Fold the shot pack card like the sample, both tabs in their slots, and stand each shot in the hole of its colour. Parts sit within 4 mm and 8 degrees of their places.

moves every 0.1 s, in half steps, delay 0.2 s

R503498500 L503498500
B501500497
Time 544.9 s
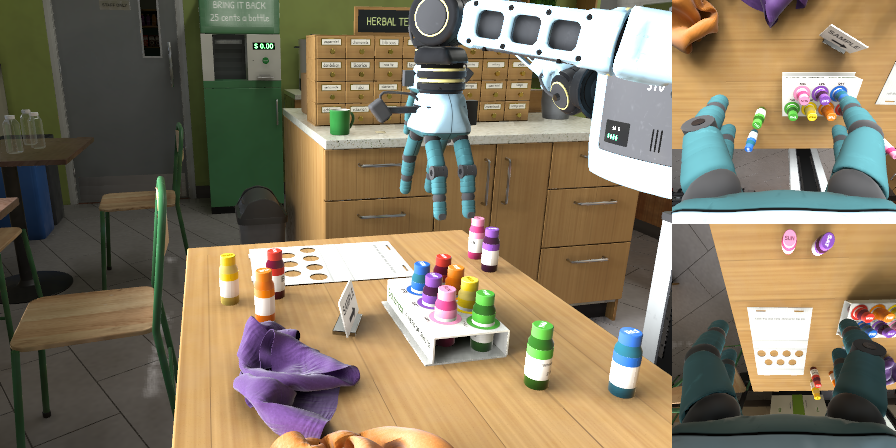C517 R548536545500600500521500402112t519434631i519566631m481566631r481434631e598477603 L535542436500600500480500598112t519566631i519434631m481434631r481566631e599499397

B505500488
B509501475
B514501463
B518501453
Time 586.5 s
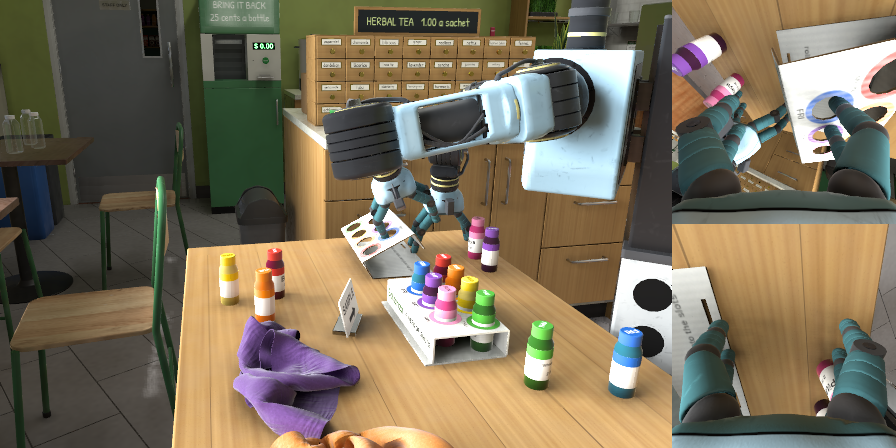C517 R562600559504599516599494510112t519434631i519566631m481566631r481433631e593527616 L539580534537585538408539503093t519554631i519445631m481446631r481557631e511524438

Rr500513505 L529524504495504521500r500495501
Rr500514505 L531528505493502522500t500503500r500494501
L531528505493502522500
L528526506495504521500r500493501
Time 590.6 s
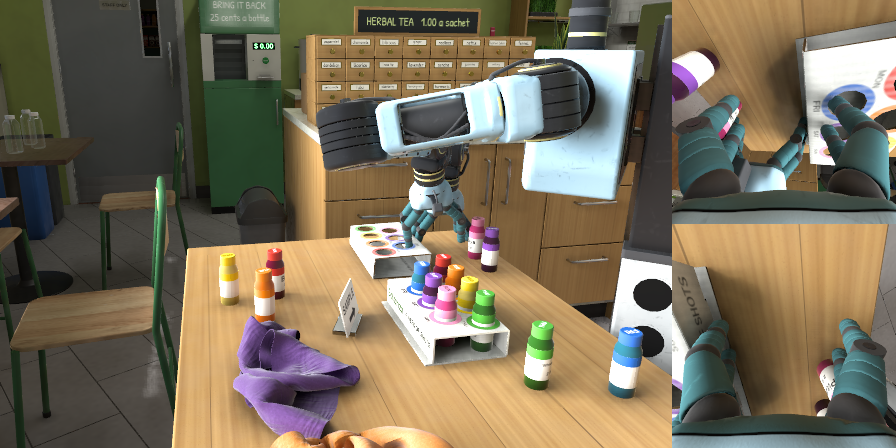C517 R562600559504599516599495510112t519434631i519566631m481566631r481434631e593528616 L553589537514595527401515501092t519553631i519445631m481445631r481552632e508526457

R500510517503480492500 L497508500r500502500
R499510519503474492500 Lt500499500r500503500
R499510519503472492500
R498510516503474492500
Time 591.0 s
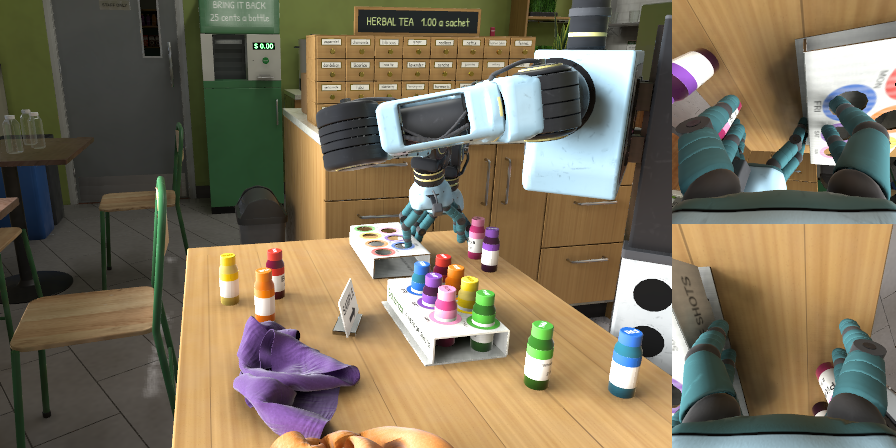C517 R562600560503599516599495515112t519434631i519566631m481566631r481434631e593527617 L553589537514595527401515501093t519554631i519445631m481445631r481553631e508526457

R498510513503478492500 Lr500503500
R497510510505482494500t500498499
R498510509505486494500r500517505
R500510507505490494500t500495498
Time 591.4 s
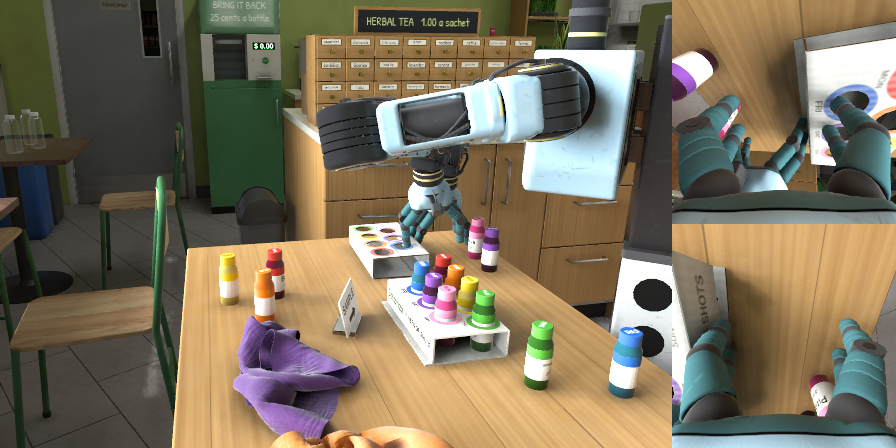C517 R561600562500599516595495531112t519437632i519566631m481566631r481434631e595526618 L552589537514595527401515501094t519555631i519445631m481445631r481554631e508526457

Rt500495498
Rt500494498 Lt500497501
Rt500493498
Rt500493497
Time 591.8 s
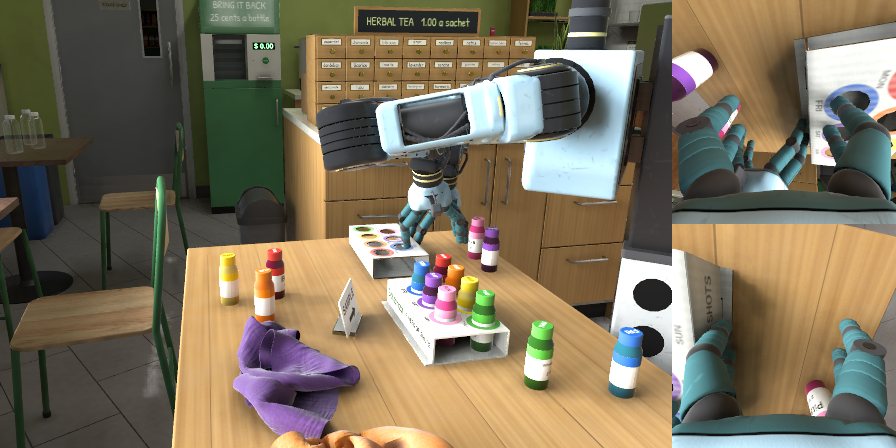C517 R560600563499599517593495537112t519437632i519566631m481566631r481434631e595525619 L553590537515595527401515501094t519555631i519445631m481445631r481555631e508526457

Rt500492497
hold
R503508502t500500498i500494500m500494500r500515502 Lt500498501i500506500m500505500r500495500
R503500502t500508499i500488500m500488500r500515501 L500502500t500499500i500512500m500511500r500488500
R505490504t500509499r500513501 L498496499i500512500m500511500r500488500
R510478503t500511500i500489500m500489500r500514501 L496486495i500512500m500511500r500487501
R516464502t500511500i500489500m500489500r500513501 L496472489t500501500i500512500m500511500r500487500
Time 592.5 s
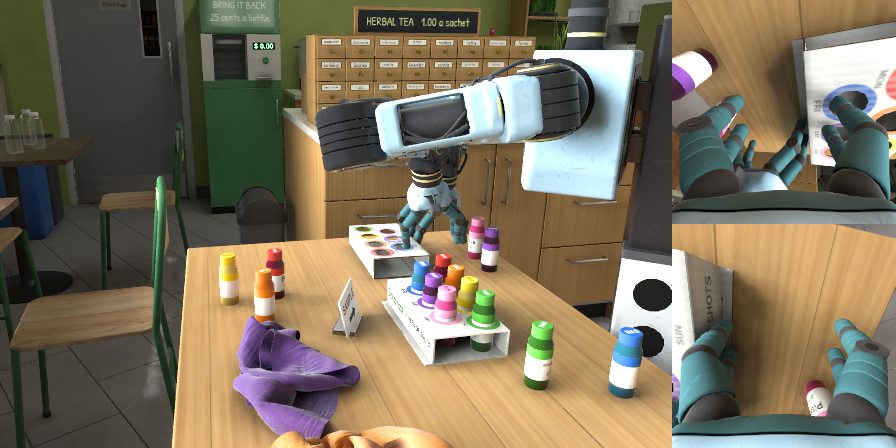C517 R560600564500599517593494537101t519441631i519558632m481558632r481438630e595525619 L552590537515595526401516501086t519555631i519453631m481451631r481551631e508526457

R516444502t500511500i500489500m500489500r500511500 L492456484i500512500m500511500r500488500
R513428500t500511500i500489500m500489500r500511500 L490444483i500505500m500510500r500490500
R507420500t500511500i500489500m500489500r500510500e504458505 L492434487i500505500m500505500r500495500
R504418498500500497500t500511500i500489500m500489500r500511500e502458504 L489430492t500498501i500502500m500501500r500499500
